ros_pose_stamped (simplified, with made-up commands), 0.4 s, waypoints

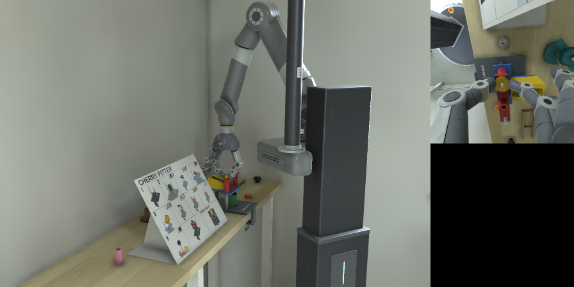R 372 182 168, 0 0 -100, 83 55 0, 22, tips 0 -24 175, 30 94 176, 0 21 177, -30 104 173. Base. Camera -1246 993 654, 89 -42 -19, -43 -90 0
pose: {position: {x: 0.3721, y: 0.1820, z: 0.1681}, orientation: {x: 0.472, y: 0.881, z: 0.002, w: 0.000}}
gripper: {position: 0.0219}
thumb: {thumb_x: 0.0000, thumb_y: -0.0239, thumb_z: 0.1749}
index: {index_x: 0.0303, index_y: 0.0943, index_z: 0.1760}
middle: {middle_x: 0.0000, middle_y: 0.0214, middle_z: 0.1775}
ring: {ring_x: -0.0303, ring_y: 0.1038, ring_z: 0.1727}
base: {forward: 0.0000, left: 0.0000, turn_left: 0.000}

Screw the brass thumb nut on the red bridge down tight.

pose: {position: {x: 0.3723, y: 0.1812, z: 0.1699}, orientation: {x: 0.475, y: 0.880, z: 0.001, w: 0.000}}
gripper: {position: 0.0285}
thumb: {thumb_x: 0.0000, thumb_y: -0.0280, thumb_z: 0.1751}
index: {index_x: 0.0303, index_y: 0.0956, index_z: 0.1760}
middle: {middle_x: 0.0000, middle_y: 0.0251, middle_z: 0.1782}
ring: {ring_x: -0.0303, ring_y: 0.1037, ring_z: 0.1728}
base: {forward: -0.0002, left: 0.0000, turn_left: 0.000}
